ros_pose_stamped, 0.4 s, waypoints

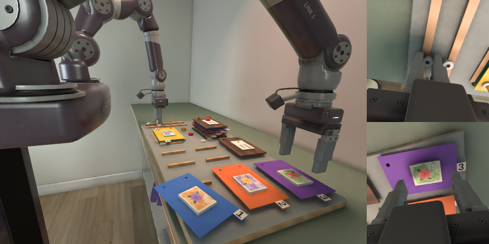R 566 -269 85, 1 0 -100, -6 -100 0, 75. L 350 303 39, 0 0 -100, 0 -100 0, 16. Base. Camera 185 -514 261, 33 91 -26, 94 -34 3
right_pose: {position: {x: 0.5661, y: -0.2687, z: 0.0846}, orientation: {x: -1.000, y: 0.030, z: -0.004, w: 0.000}}
right_gripper: {position: 0.0748}
left_pose: {position: {x: 0.3502, y: 0.3030, z: 0.0385}, orientation: {x: -1.000, y: 0.001, z: 0.002, w: 0.000}}
left_gripper: {position: 0.0164}
base: {forward: 0.0000, left: 0.0000, turn_left: 0.000}

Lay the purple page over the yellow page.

right_pose: {position: {x: 0.5662, y: -0.2686, z: 0.0846}, orientation: {x: -1.000, y: 0.030, z: -0.004, w: 0.000}}
left_pose: {position: {x: 0.3514, y: 0.3006, z: 0.0919}, orientation: {x: -1.000, y: 0.001, z: 0.002, w: 0.000}}
left_gripper: {position: 0.0144}
base: {forward: 0.0001, left: -0.0001, turn_left: 0.000}
